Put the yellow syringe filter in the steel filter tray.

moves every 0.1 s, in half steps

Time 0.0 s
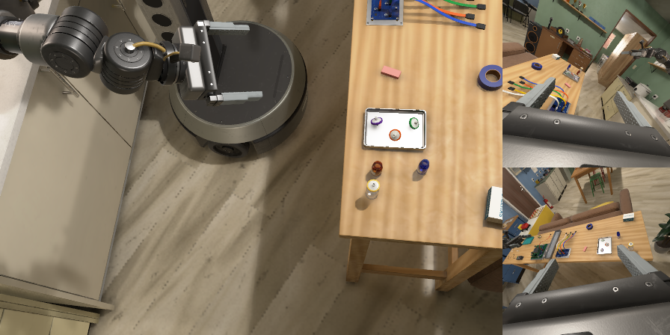C567 R472686374583550524515521404110e355659384 L547719510493507401405468505110e507727622

R500500500500500500490
R507508495499504502500
R520524488498508508480
R539546478499514515500
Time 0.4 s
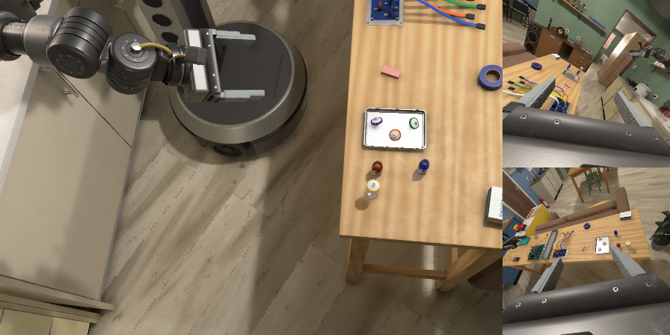C567 R474689372582553521511521403090e356659382 L546719510493507401405468505110e507727622

R559568466497518519490
R572582460496522520500
R576588457496524520490
R573586458496524520500
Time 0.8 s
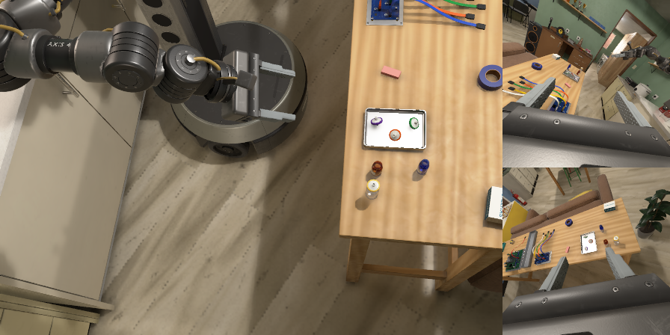C567 R489706364576564508494519402070e371658371 L547719510493507401405468504110e507727622

R570586459496524520490
R569586460496522520500
R568588462496522520490
R567588461495524522500
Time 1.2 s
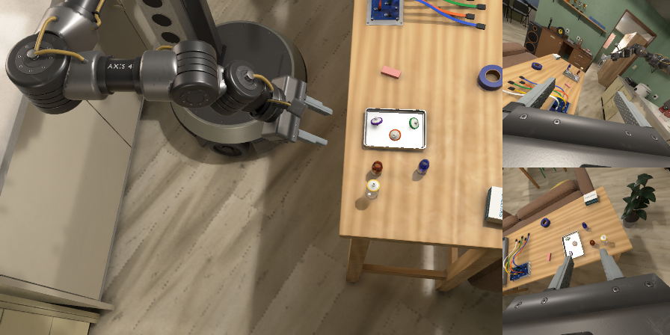C567 R503724356566575495476515404050e393662361 L547719510493507401405468504110e507727622

R565588460495524522491
R564588462495524522500
R561592463496524520490
R554586468496522520500
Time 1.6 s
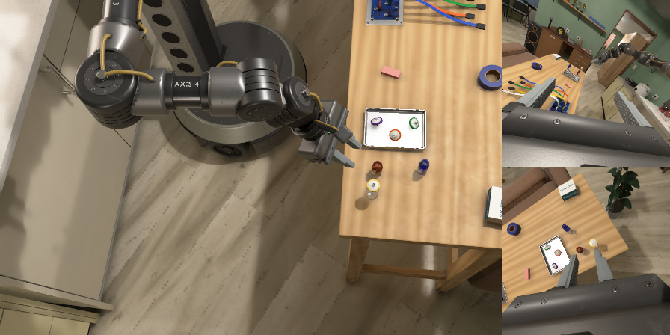C567 R516742349553583483459508409030e416671356 L547719510493507401405468504110e507727622

R542576473496522520500e603534504
R527554480495518518500e577522505
R514536487496514511500
R503522495498508508500
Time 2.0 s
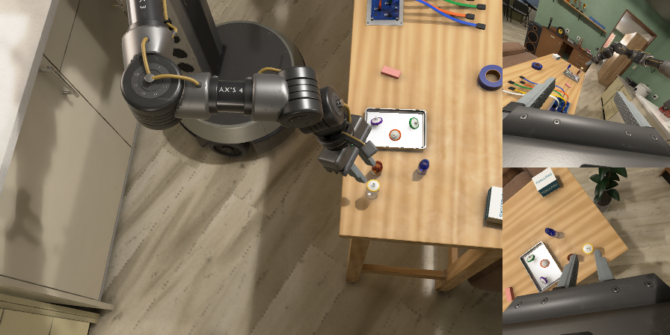C567 R521753345541588476449501414030e432677357 L547719510493507401405468505110e507727622

R501508498
hold
hold
R501502498
R507516495
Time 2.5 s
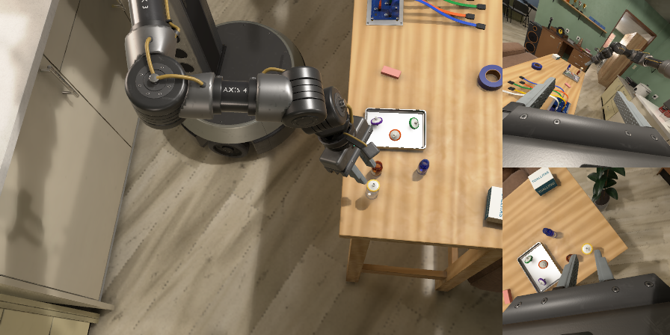C567 R521754345540588476448500414030e434678358 L547719510493507401405468505110e507727622

R514532492500502500497
R517540489
R517538489
R515532490498500499496
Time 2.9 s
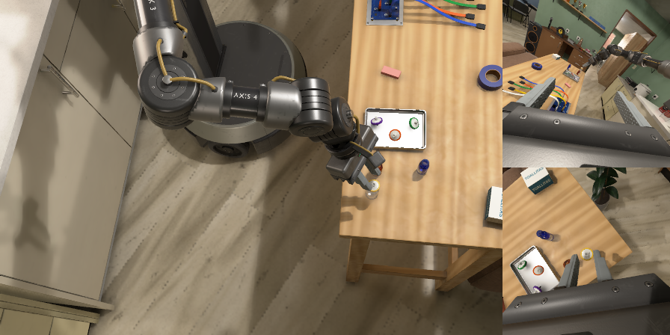C567 R524761343540589476448500415027e438681359 L547719510493507401405468505110e507727622

R510524494498500499495
R506514497
R504508497
R503502499501500498500
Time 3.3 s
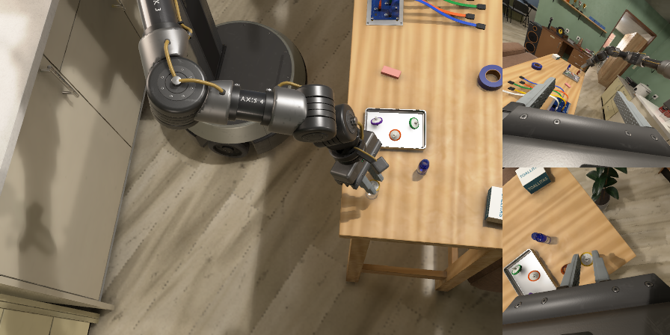C567 R526765342540588475448500415022e440683359 L547719510493507401405468505110e507727622

hold
hold
R500500500500500500484
R500500500
